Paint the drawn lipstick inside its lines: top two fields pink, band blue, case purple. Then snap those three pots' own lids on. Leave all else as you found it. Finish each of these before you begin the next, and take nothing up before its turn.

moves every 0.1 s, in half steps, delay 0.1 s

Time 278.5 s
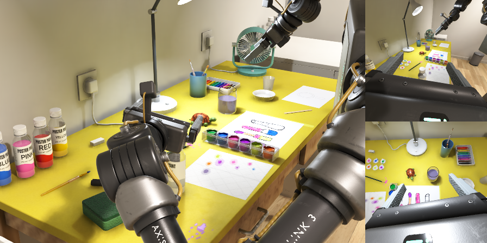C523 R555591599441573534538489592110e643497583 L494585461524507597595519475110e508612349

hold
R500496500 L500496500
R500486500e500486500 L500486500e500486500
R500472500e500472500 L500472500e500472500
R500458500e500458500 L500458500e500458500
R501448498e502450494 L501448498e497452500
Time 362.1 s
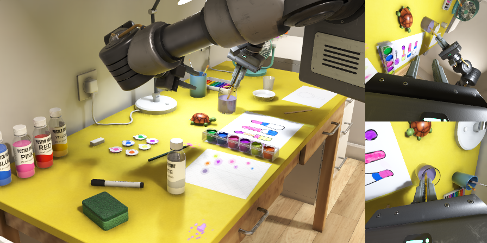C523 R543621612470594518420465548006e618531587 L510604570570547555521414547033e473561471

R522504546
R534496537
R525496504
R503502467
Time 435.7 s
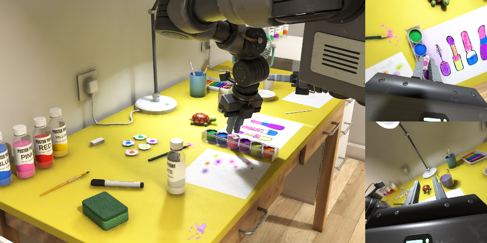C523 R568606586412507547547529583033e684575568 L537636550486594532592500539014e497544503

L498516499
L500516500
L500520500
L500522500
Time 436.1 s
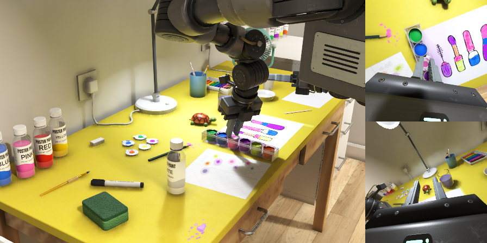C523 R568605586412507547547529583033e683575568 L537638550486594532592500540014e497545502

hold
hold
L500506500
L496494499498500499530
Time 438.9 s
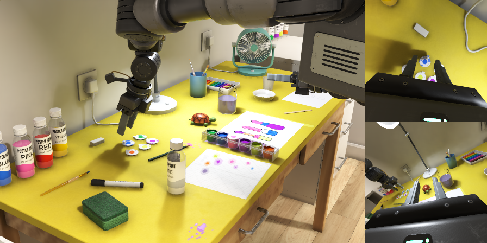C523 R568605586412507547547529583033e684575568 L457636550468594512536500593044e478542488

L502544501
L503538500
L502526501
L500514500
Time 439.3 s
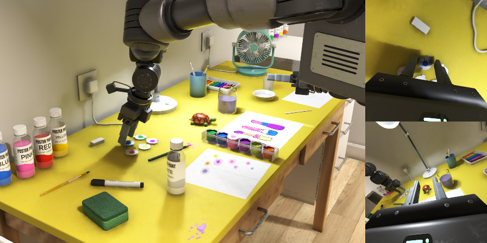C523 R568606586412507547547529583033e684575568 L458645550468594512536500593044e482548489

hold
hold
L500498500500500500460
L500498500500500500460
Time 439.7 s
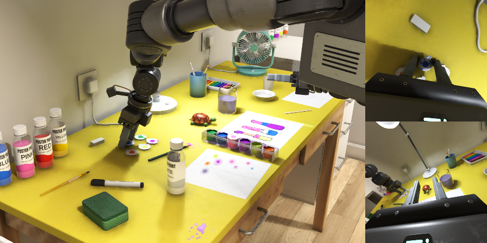C523 R568606586412507547547529583033e684575568 L458646550468594512536500593044e482548490

L500500500500500500460
L500500500500500500460
hold
hold
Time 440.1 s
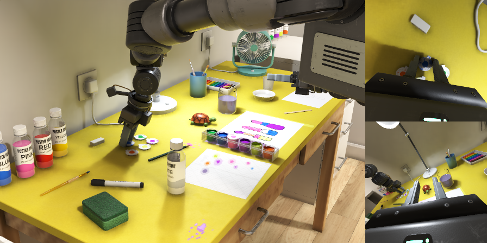C523 R568606586412507547547529583033e684575568 L458646550468594512536500593035e482548490

hold
hold
L503476500
L508454499500502500500
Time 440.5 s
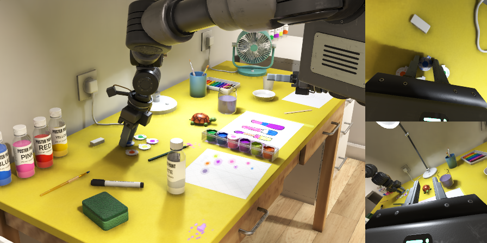C523 R568606586412507547547529583033e684575568 L458646550468594512536500593035e482548490

L536446500500510500500e473456489
L569462496500520500500e479464491
L599476497500528500500
L612484497500532500500
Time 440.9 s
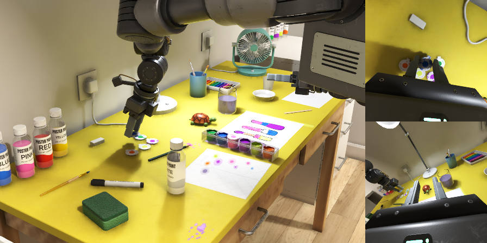C523 R568605586412507547547529583033e684575568 L464638550469594515542500591035e478542488

L618490499498534499500
L621492499498534499500
L619492497498534499500
L619492497500534500500
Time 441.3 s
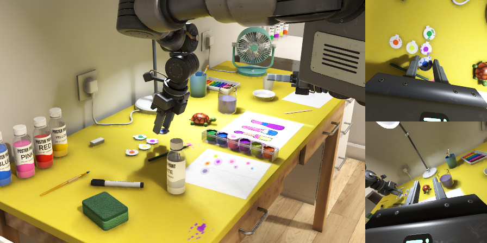C523 R568606586412507547547529583033e683575568 L487635549473594521561500579035e478540489

L621492499500536500500
L619492497500534500500
L619492497500534500500e544500538
L616492498500534500500e546496539
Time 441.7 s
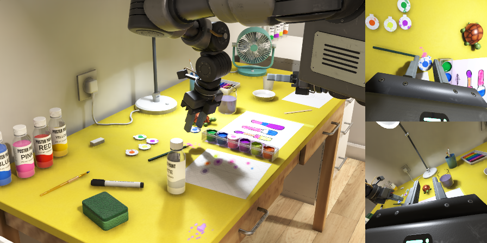C523 R568606586412507547547529583033e683575568 L511633549478594527578500563035e484541495

L598492499498528499500
L577494497498522499500
L542496498
hold
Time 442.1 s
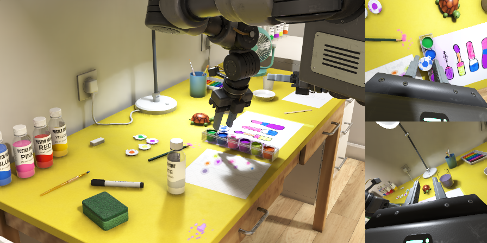C523 R568606586412507547547529583033e683575568 L530632548484594530589500547035e493540501

hold
hold
hold
L492506514
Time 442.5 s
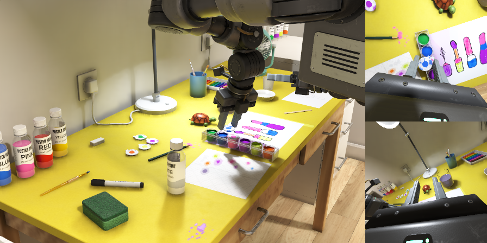C523 R568606586412507547547529583033e683575568 L532632548485594530589500545035e494540502

L485512529
L480518535
L484520530
L489520520
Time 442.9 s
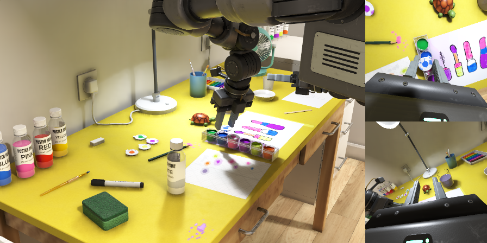C523 R568606586412507547547529583033e684575568 L530634552484594530589500545035e495541502

L495516509
L500512503
L500510500
L500510500
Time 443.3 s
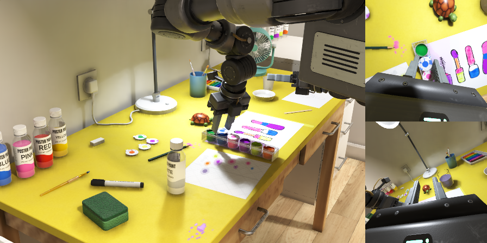C523 R568606586412507547547529583033e684575568 L529637555484594530589500545035e495543502

L500510500500500500510
L500506500500500500509
hold
hold
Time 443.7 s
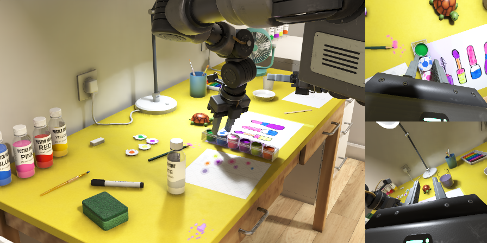C523 R568606586412507547547529583033e683575568 L529639555484594530589500545039e496545502

hold
L501488498
L501478498
L500480500
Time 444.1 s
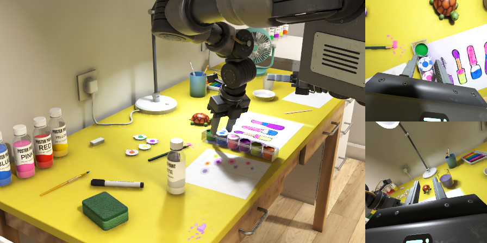C523 R568606586412507547547529583033e683575568 L529639555484594530589500545044e496544502

hold
hold
hold
L500498500500500500470
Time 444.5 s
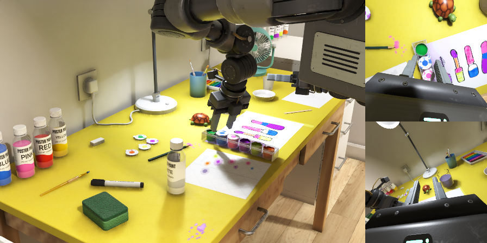C523 R568606586412507547547529583033e684575568 L529636555485594530589500545044e495543502

hold
hold
hold
hold
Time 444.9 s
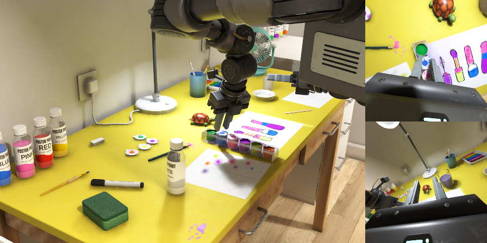C523 R568606586412507547547529583033e683575568 L529636555484594530589500545014e495543502

hold
L500504500
L500510500
L498516499
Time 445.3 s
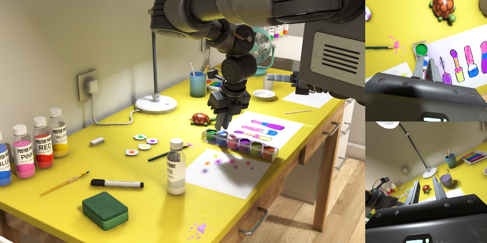C523 R568606586412507547547529583033e683575568 L529636555485594530589500545014e495543502

L498518499
L500518500
L500520500
L500522500
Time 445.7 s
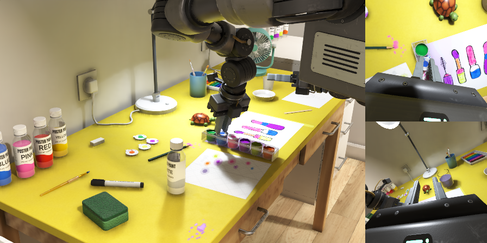C523 R568605586412507547547529583033e683575568 L529638555484594531589500545014e496544502

hold
hold
L500506500
L496494499498502499530
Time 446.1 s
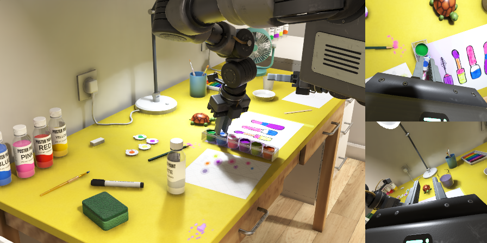C523 R568605586412507547547529584033e683575568 L529639555484594531589500545014e496545502

L477490500500504500500
L454490500501508498500
L428494497501514498500
L408496496500518500500
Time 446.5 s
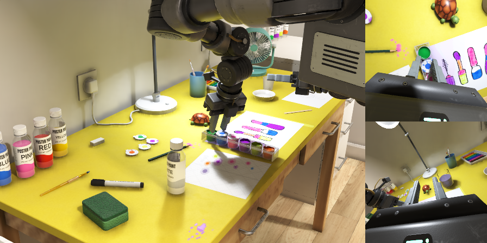C523 R568606586412507547547529583033e684575568 L525637555485594531590500543035e492543500

L396498499500518500500
L396498499500518500500e444476455
L396496499500520500500
L397494498500520500500
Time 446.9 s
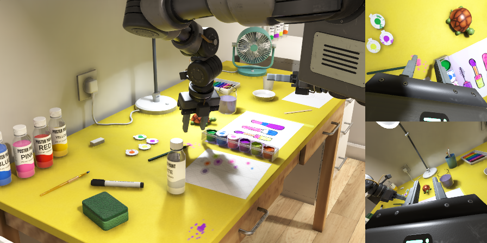C523 R568606586412507547547529583033e684575568 L506637555489594532595500532044e480539491

L397498498500518500500
L402498499500518500500
L416498500501516498500
L434496499501512498500
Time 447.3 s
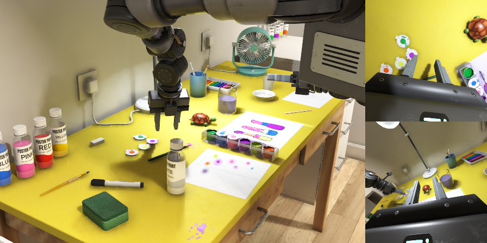C523 R568605586412507547547529583033e684575568 L486636555494594533598500519044e472536484

L463498499
hold
hold
hold
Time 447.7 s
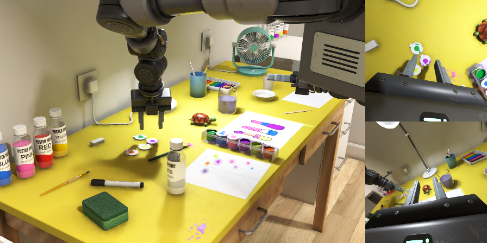C523 R568605586412507547547529583033e683575568 L477636555496594534599499513044e470535481

hold
hold
L501502498
L503502500
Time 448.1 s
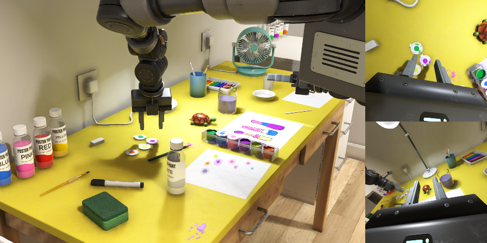C523 R568606586412507547547529583033e683575568 L477636555496594534599499514044e470535481

hold
hold
hold
L500512500
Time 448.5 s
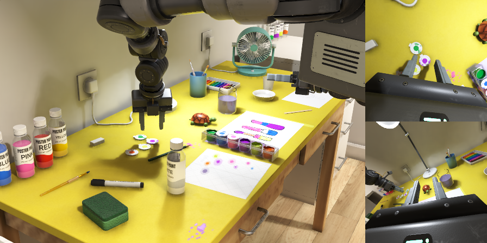C523 R568606586412507547547529583033e683575568 L477636555496594534599499514044e470536481

L500524500
L500540500
L500542503
L500540500
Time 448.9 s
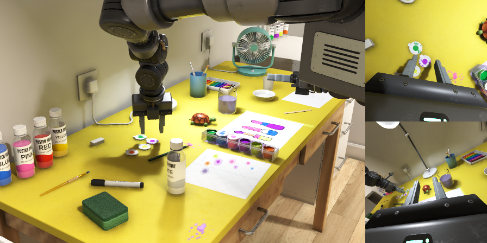C523 R568606586412507547547529583033e683575568 L477640555496594534599499514044e471539482

L499526502502502501500
L500514500
hold
hold
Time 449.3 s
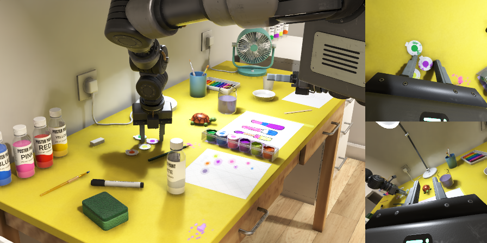C523 R568606586412507547547529583033e683575568 L477646555496594534599500513044e473543482

L500500500500500500460
L498500499500500500460
L500500500500500500460
L498500499500500500490
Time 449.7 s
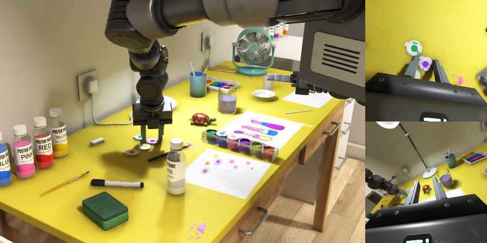C523 R568606586412507547547529583033e683575568 L477646555496594534599500513036e473543482

L500500500500500500490
L500500500500500500490
hold
hold
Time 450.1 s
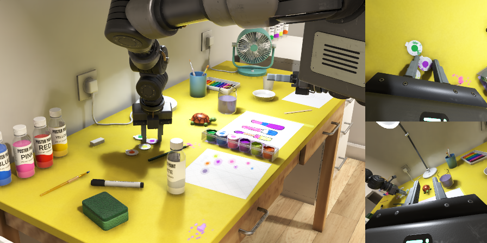C523 R568606586412507547547529583033e683575568 L477646555496594534599500513035e473543482

hold
hold
hold
L501476498
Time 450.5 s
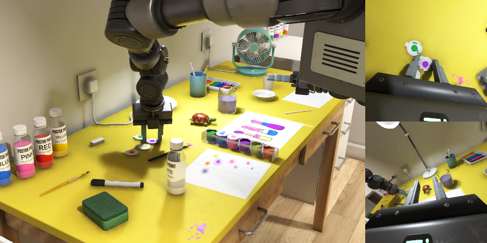C523 R568606586412507547547529583033e683575568 L477646555496594534599500513035e473543482

L507452498500498500500
L536446493500488500500e487458500
L571460485498478499500
L599476479497472500500
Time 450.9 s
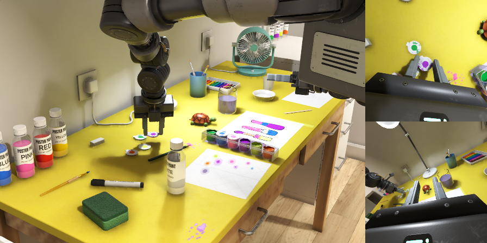C523 R568606586412507547547529583033e683575568 L480639555495594535599500516035e471538482

L610484477499468502500
L617492475500466500500
L615494474500466500500
L615492474500466500500
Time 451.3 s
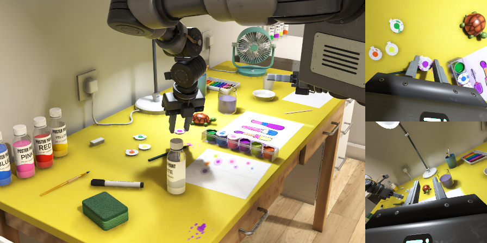C523 R568606586412507547547529583033e684575568 L500636550488594532593500536035e475538487

L618492473500466500500
L617492475500466500500e585512567
L618492473498466499500e604492578
L617492475498466499500e621470583
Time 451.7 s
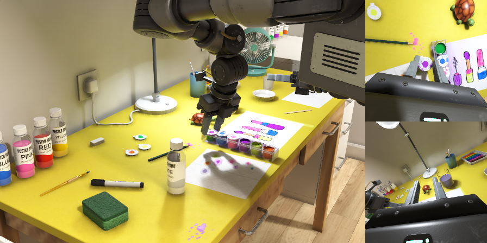C523 R568606586412507547547529583033e684575568 L523634545481594529583499556035e488542497

L614492473497466500500e629460579
L595492476499470502500e618470560
L573494481500476500500e595472542
L540496491500486500500e557482522
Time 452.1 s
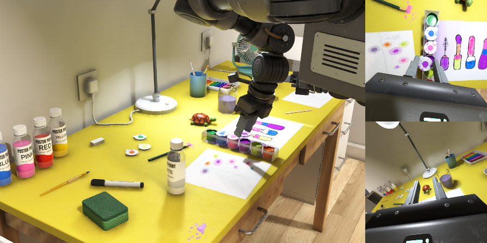C523 R568606586412507547547529583033e683575568 L545633540475594524569500572035e512536512

L514500496e524492509
Le504500501
hold
hold
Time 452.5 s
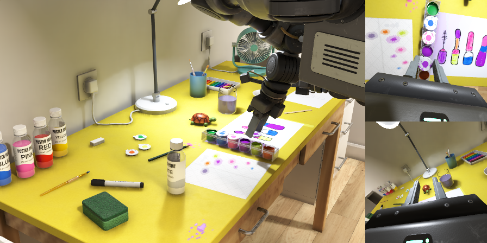C523 R568606586412507547547529583033e683575568 L550632538474594522565500576035e519534515

hold
hold
hold
hold
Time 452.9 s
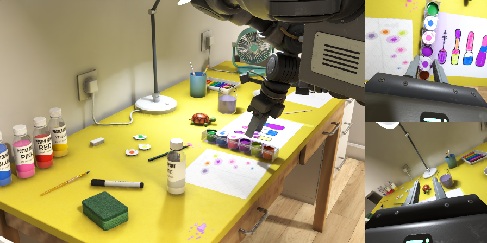C523 R568606586412507547547529583033e683575568 L550632538474594522565500576035e519534515

L486504512
L475510521
L470518525
L475522521
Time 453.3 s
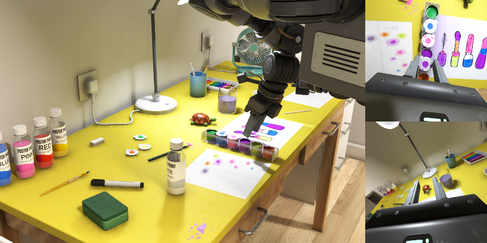C523 R568605586412507547547529583033e684575568 L547633540473594522565500576035e517534514

L482520514
L491516508
L499512502
L500510500
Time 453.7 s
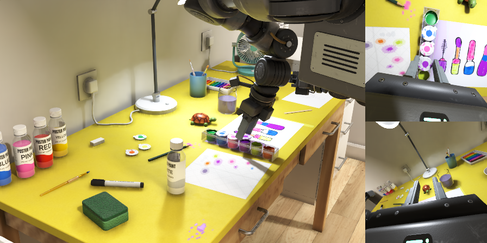C523 R568606586412507547547529583033e684575568 L544637544474594522565500576035e516536513

L500510500
L500510500500500500510
hold
hold
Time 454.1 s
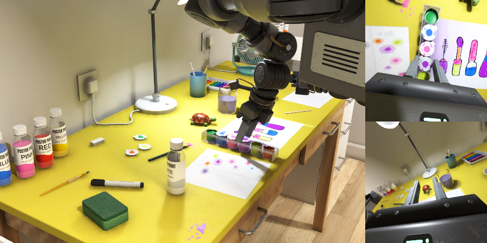C523 R568606586412507547547529583033e683575568 L544639544474594522565500576035e516538513

hold
L500498500
L500488500
L498478499
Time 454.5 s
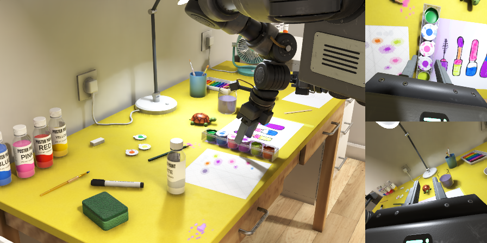C523 R568606586412507547547529583033e683575568 L544639544474594522565500576045e516538513

L498482499
hold
hold
hold
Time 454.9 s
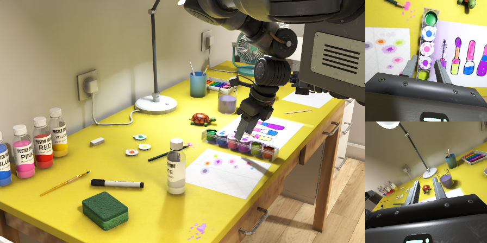C523 R568606586412507547547529583033e683575568 L544636543474594522565500576045e515536513

L500500500500500500470
hold
hold
hold
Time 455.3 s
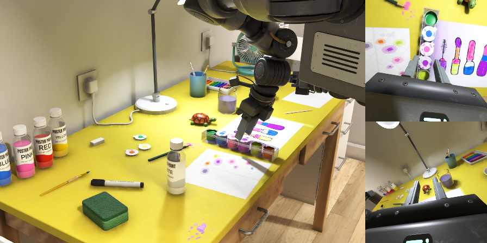C523 R568606586412507547547529583033e683575568 L544637544474594522565500576032e515536513

hold
L500502500
L500508500
L500514500
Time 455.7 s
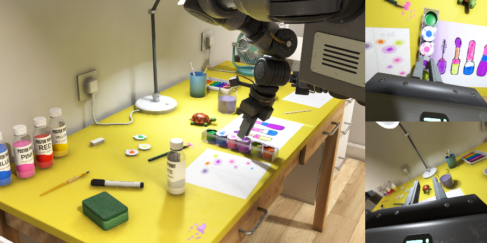C523 R568606586412507547547529583033e683575568 L544637544474594522565500576015e515536513

L500516500
L500516500
L498520499
L498522499
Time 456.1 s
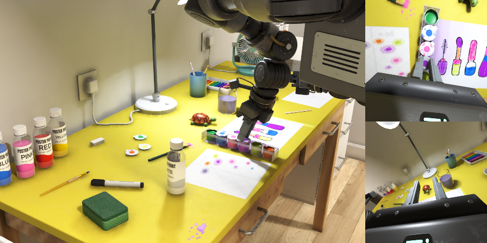C523 R568605586412507547547529583033e683575568 L544638544473594522565500576015e516537513

hold
hold
hold
L498506499
